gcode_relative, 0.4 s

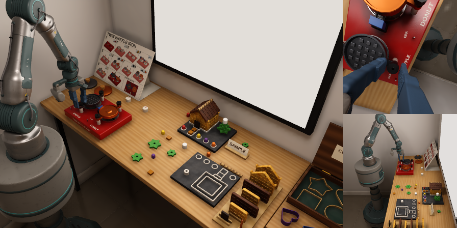R 374 211 104, 0 -1 -100, -98 -17 0, 33. Base. Camera -185 -1105 1139, 53 56 -63, 73 -68 0

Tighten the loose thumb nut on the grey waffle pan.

G91 G1 X9.3 Y-11.4 Z-0.3 A0.6 B0.4 C50.9 S32.8
